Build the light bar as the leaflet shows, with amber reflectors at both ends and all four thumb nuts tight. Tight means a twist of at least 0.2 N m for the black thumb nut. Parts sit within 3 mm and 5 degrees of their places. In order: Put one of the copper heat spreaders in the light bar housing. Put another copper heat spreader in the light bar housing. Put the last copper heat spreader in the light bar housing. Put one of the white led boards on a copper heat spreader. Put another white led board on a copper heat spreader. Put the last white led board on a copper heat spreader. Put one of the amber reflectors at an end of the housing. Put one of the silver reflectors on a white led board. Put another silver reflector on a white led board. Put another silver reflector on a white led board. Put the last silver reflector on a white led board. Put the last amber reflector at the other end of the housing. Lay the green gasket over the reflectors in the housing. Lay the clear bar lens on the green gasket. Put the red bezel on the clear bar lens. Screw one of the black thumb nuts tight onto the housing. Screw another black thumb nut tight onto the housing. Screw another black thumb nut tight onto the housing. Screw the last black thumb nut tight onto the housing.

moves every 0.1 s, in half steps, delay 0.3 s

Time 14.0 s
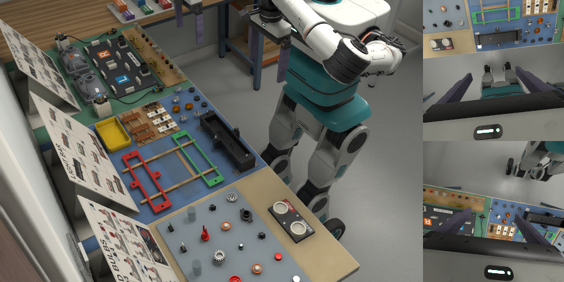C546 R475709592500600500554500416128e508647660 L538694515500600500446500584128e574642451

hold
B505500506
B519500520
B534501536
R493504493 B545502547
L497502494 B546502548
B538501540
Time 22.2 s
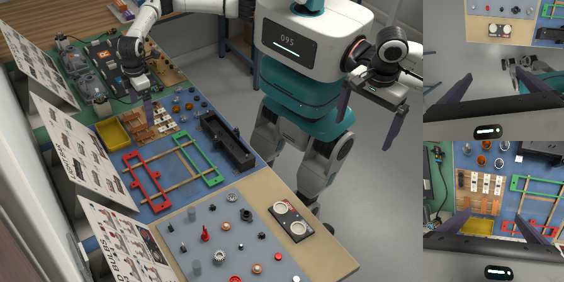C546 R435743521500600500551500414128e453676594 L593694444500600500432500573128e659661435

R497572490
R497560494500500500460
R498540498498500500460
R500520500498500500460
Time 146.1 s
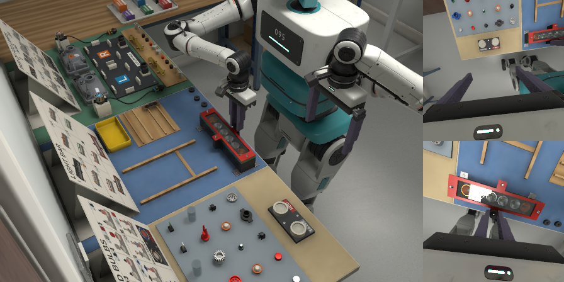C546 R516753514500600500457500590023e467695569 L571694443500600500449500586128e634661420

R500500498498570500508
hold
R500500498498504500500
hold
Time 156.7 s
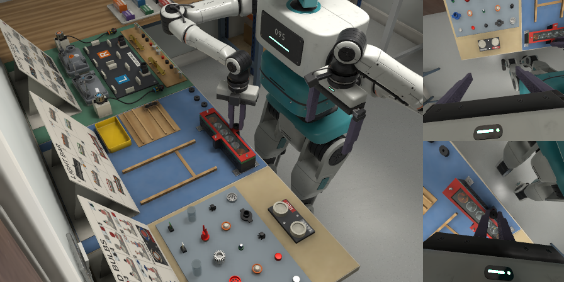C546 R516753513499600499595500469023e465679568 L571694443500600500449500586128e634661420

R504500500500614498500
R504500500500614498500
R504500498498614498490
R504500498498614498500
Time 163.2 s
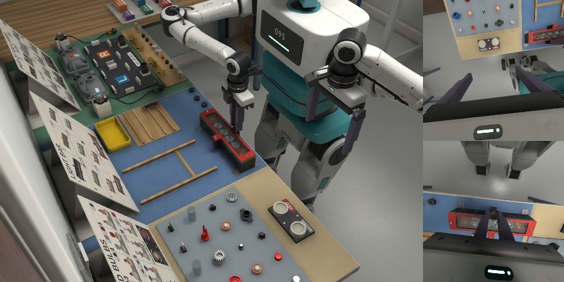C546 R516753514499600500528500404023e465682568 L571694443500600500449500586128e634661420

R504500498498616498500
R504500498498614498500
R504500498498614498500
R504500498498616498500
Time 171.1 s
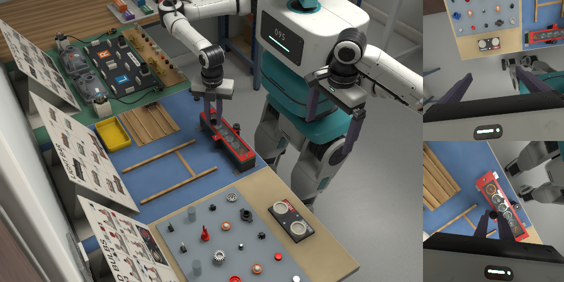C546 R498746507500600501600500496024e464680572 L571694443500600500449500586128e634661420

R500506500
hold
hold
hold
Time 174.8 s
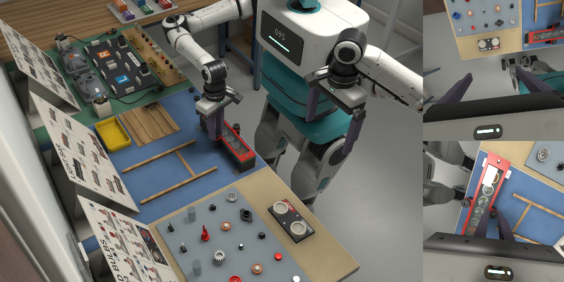C546 R498753503500600501416500446024e466691570 L571694443500600500449500586128e634661420

R500500500498618502500
R500500500498620502500e502510502
R500500500500620502500e500500500
R500500502500618500500
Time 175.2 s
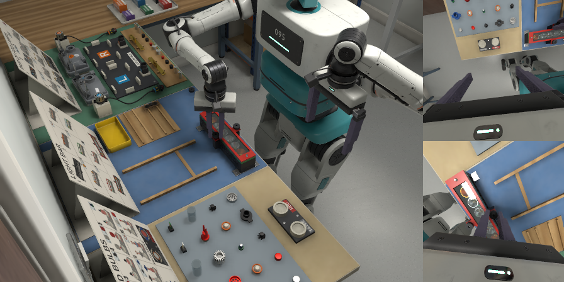C546 R498753503500600501405500531024e467695570 L571694443500600500449500586128e634661420

R500500500500618500500
R500500500500618500500e498496500
R500500500500618500500e496488500
R500502500500612500510
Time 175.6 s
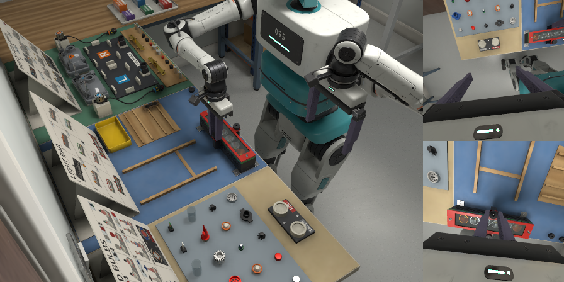C546 R498753503499600500465499594024e467697570 L571694443500600500449500586128e634661420

R500500500500570500507
R500500500500526500500
hold
R502500500500492500500
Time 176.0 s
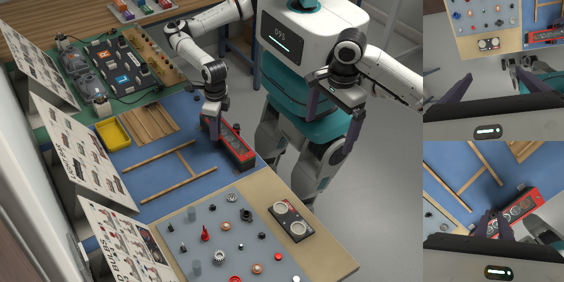C546 R498753503500600501545499589025e467696570 L571694443500600500449500586128e634661420

R502500500500452500500
R500500500500410500500
R500500500500390500500
R500500500500388500500
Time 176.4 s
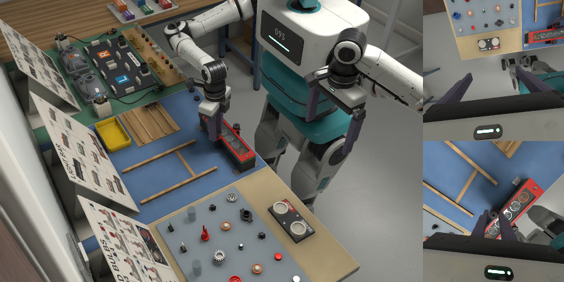C546 R498753503500600501544499590031e467696570 L571694443500600500449500586128e634661420

R500500500500388500500
R498500502500388500500
R500500500500388498500
R500500500502390498500
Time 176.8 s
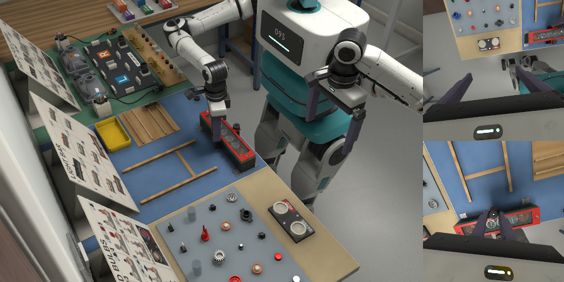C546 R498753503499600500465499594031e466692570 L571694443500600500449500586128e634661420

R500500500502390500500
R500500500500388500500
R500500500500388498500
R500500500500388498500
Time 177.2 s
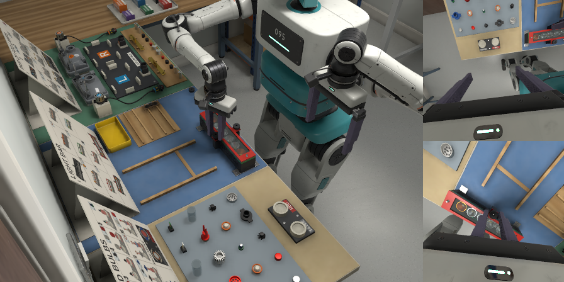C546 R498753503500600501407499536031e465689570 L571694443500600500449500586128e634661420

R500500500500388500500
R500500500500388500500
R500500500500388500500
R498500500502388498500
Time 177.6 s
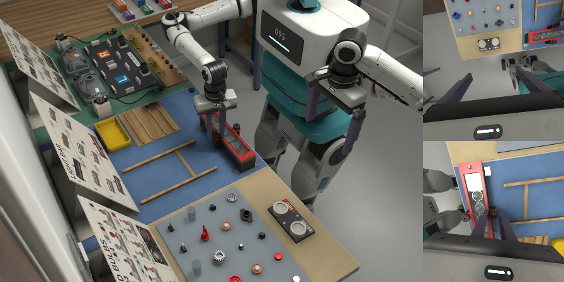C546 R498753503500600500411500454031e465686570 L571694443500600500449500586128e634661420

R500500500502388500500
R500500500500388500500
R500500500500388498500
R500500500502390498500
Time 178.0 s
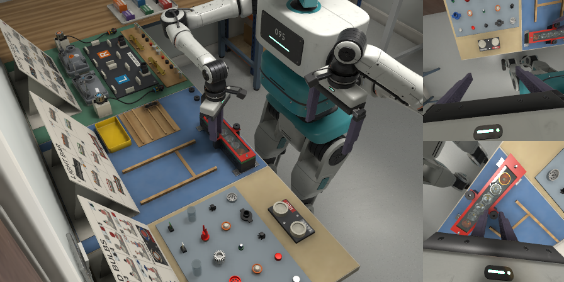C546 R498753503500600501476501403031e465684570 L571694443500600500449500586128e634661420

R500500500500390500500
R500500500500388500500
R500500500500388500500
R500500500500388500500
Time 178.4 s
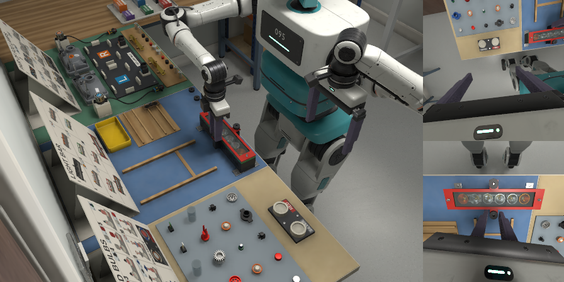C546 R498753503500600501556501417031e464682570 L571694443500600500449500586128e634661420

R500500500500388500500
R500500500502396500483
R500500500502434500500
hold
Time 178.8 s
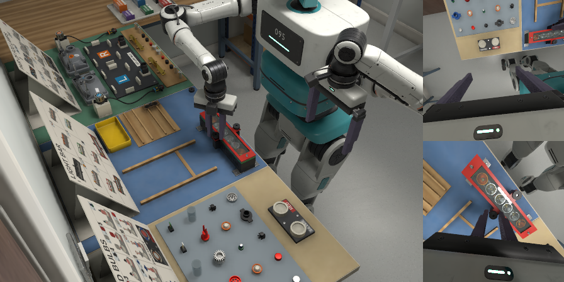C546 R498753503500600500599500487031e464681570 L571694443500600500449500586128e634661420

hold
R500500500500508500500
R500500500498548500500
R500500500498590500500
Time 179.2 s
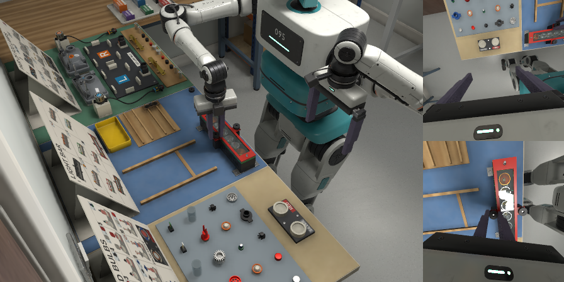C546 R498753503500600501596500527024e464680569 L571694443500600500449500586128e634661420

R500500500500608500500
R500500500500610500500
R500500500500612500500
R500500500500612502500
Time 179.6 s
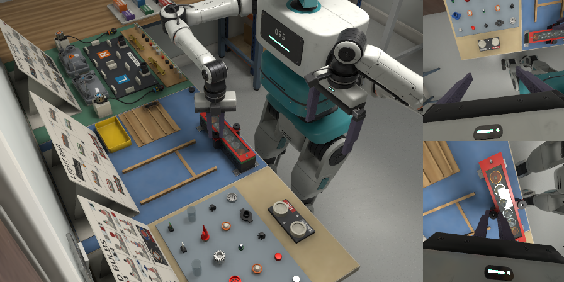C546 R498753503500600500598500482024e464681570 L571694443500600500449500586128e634661420

R500500500500612502500
R500500500500612500500
R500500500500612500500
R500500500500612500500
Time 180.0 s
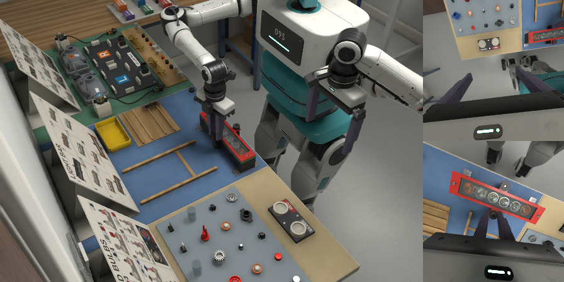C546 R498753503500600501552501415024e465683570 L571694443500600500449500586128e634661420

R500500500500612502500
R500500500500612502500
R500500500498612502500
R500500500498612500500
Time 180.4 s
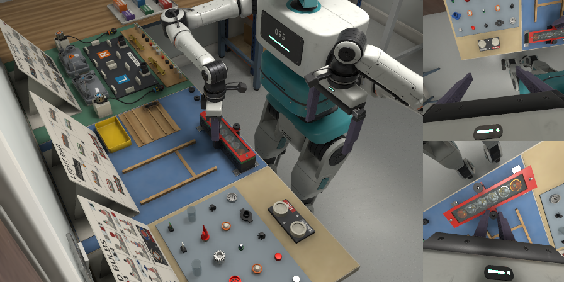C546 R498753503500600501470501405024e465685570 L571694443500600500449500586128e634661420

R500500502498612500500
R500500502500612500500
R500500502500612502500e500504500
R500500502500612502500
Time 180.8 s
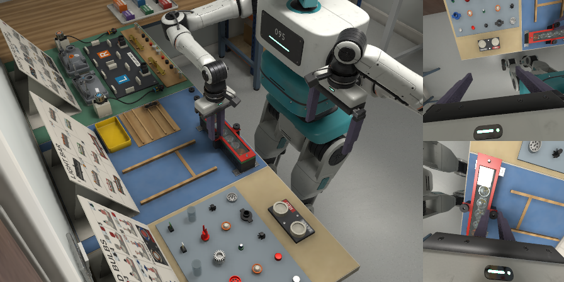C546 R498753503500600501409500459024e465688570 L571694443500600500449500586128e634661420

R500500502500612500500
R500500502500612500500
R500500502500612500500
R500500500500612502500
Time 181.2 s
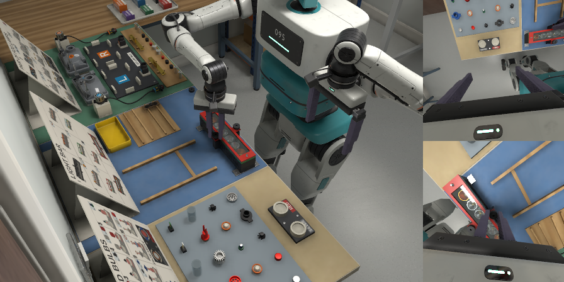C546 R498753503500600500409500541024e465690570 L571694443500600500449500586128e634661420

R500500500500612502500
R500500500500612500500
R500500500500612500500
R500500500500604500500
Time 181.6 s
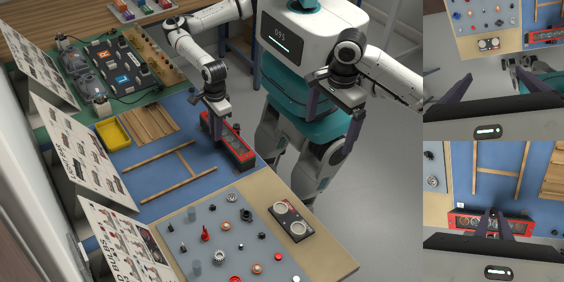C546 R498753503499600500470500596024e466693570 L571694443500600500449500586128e634661420

R500500500500564500500
R500500500500522500500
hold
hold
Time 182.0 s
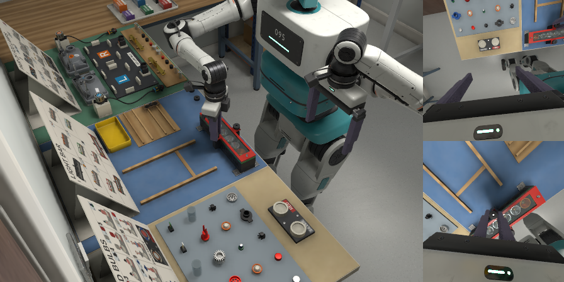C546 R498753503500600501546500589024e467696570 L571694443500600500449500586128e634661420

R500500500500500500510
R500500500500500500507
hold
hold
R502500500500492500500
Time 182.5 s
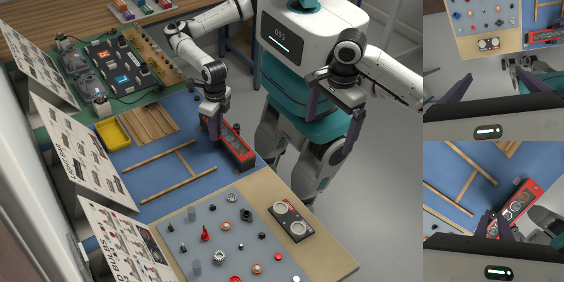C546 R498753503500600501550500587027e467696570 L571694443500600500449500586128e634661420

R502500500500452500500
R500498500500410500500
R498500500500390500500
R500500500500388500500
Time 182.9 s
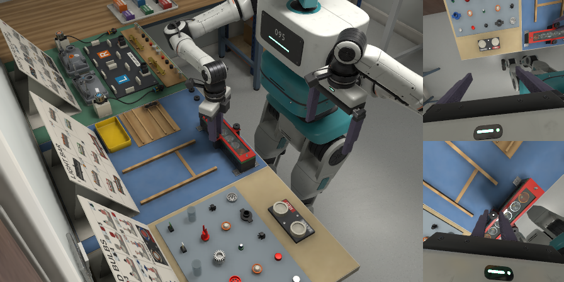C546 R498753503500600501543499590031e467696570 L571694443500600500449500586128e634661420

R500500500500388500500
R500500502502386500500
R500500500500386498500
R500500500500386498500
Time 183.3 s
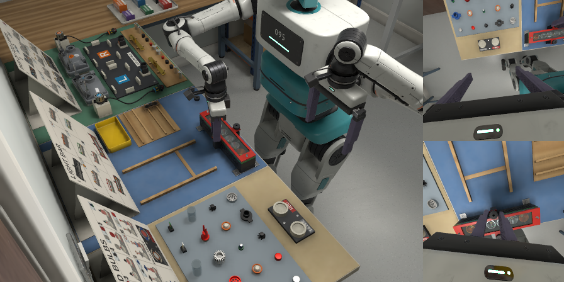C546 R498753503499600500464499593031e466692570 L571694443500600500449500586128e634661420

R500500500500388500500
R500500500500388500500
R500500500502386500500
R500500500502386500500
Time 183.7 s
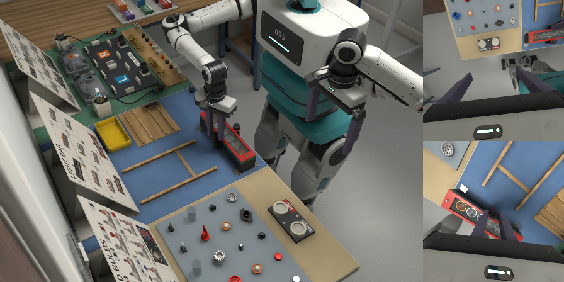C546 R498753503500600500406500534031e465689570 L571694443500600500449500586128e634661420

R500500500500386498500
R500500500500388498500
R500500500500388500500
R500500500500386500500
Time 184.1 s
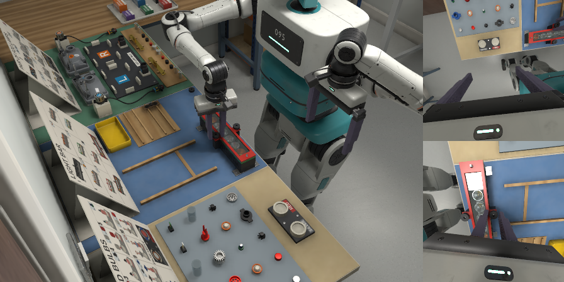C546 R498753503499600501413500451031e465686570 L571694443500600500449500586128e634661420

R500500500502386500500
R498500500502388500500
R500500500502388498500
R500500500500386498500
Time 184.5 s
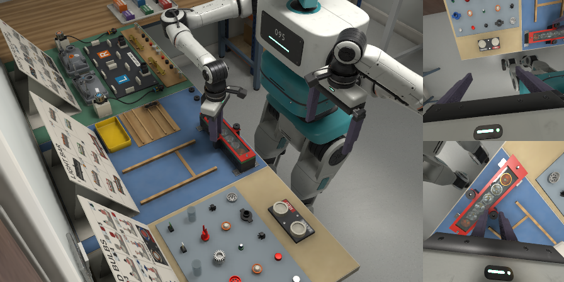C546 R498753503499600500480500402031e465684570 L571694443500600500449500586128e634661420

R500500500500386500500
R500500500500394500483
R500500500500434500500
hold
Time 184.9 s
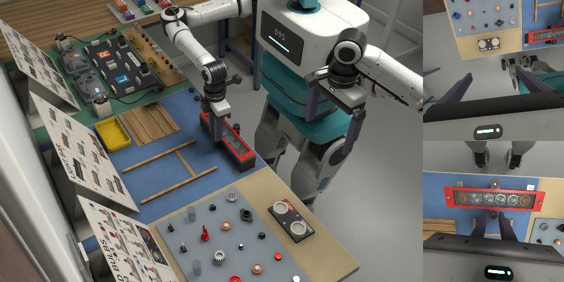C546 R498753503500600500561500421031e464682570 L571694443500600500449500586128e634661420

hold
R500498500500508500500
R500498500500548500500
R500500500500590500500
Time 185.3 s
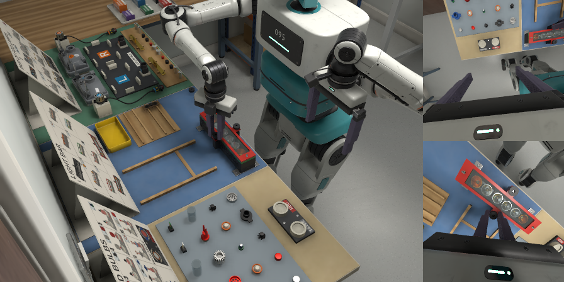C546 R498753503500600500587500451024e464682570 L571694443500600500449500586128e634661420

R500500500500610500500
R500498500500612500500
R500500500500612502500
R500500500500614502500
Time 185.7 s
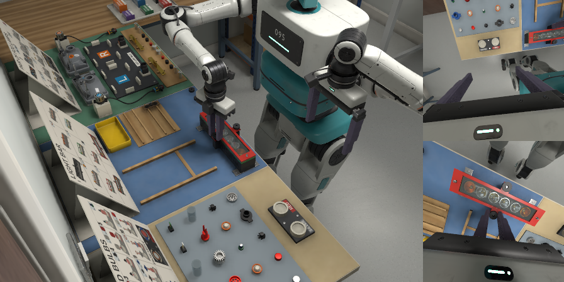C546 R498753503500600500556500417024e464683570 L571694443500600500449500586128e634661420

R500500500500614500500
R500500500500614500500
R500500502500614500500
R500498502500612500500
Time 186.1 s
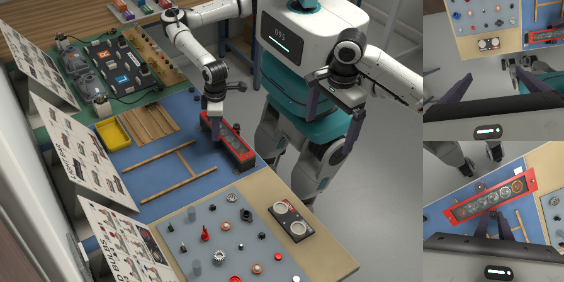C546 R498754503499600501474500403024e465685570 L571694443500600500449500586128e634661420

R500500502500612502500
R500500502500614502500
R500500502498614502500
R500500502498614500500
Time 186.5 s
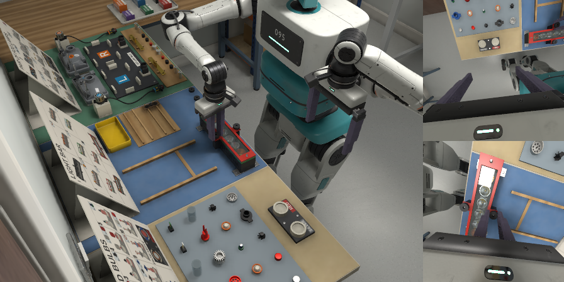C546 R498754503500600501410500456024e465688570 L571694443500600500449500586128e634661420

R500500502500614500500
R500500502502612500500
R500500502500612500500
R502500502500614502500
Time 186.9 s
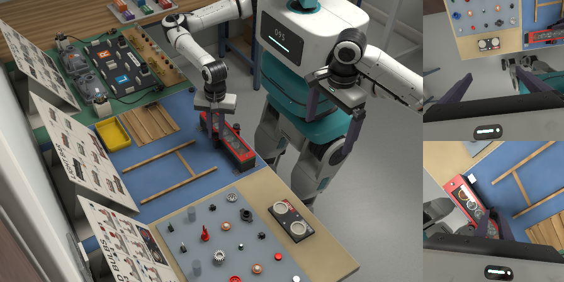C546 R498754503500600500408500539024e465691570 L571694443500600500449500586128e634661420

R502500502500614500500e504508498
R502500502500614500500
R502500500500614500500
R502500500500604500500
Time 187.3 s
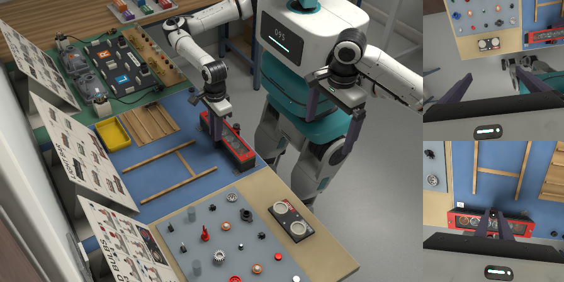C546 R498754503499600500469500595024e466693570 L571694443500600500449500586128e634661420

R502500500500564500500
R502500500500524500500
hold
hold
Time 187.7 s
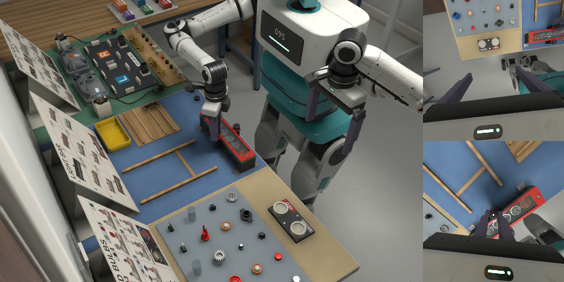C546 R498754503499600501545500589024e467696570 L571694443500600500449500586128e634661420

R502500500500498500510
R502500500500498500507
hold
R500500500
R498500500500492500500
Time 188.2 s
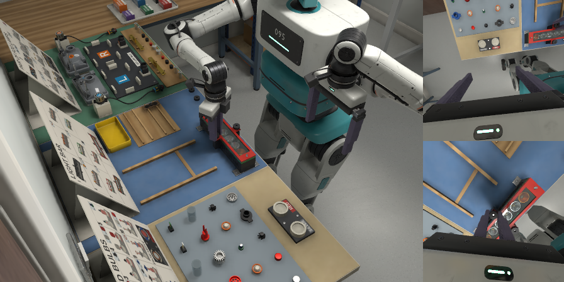C546 R498754503499600501549500587024e467696570 L571694443500600500449500586128e634661420

R498500500500454498500
R500498500500410498500
R500498500500390500500
R500500500500388500500
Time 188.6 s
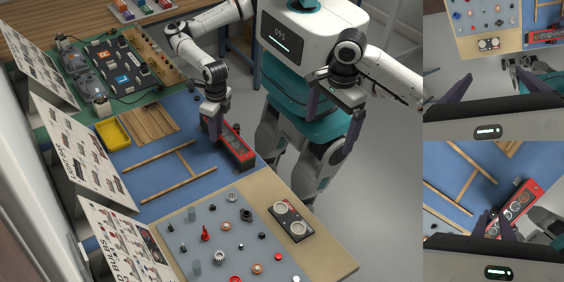C546 R498754503499600501543500590031e467696570 L571694443500600500449500586128e634661420

R500500500500388500500
R500500500500386500500
R500500500500386500500
R498500500502388500500
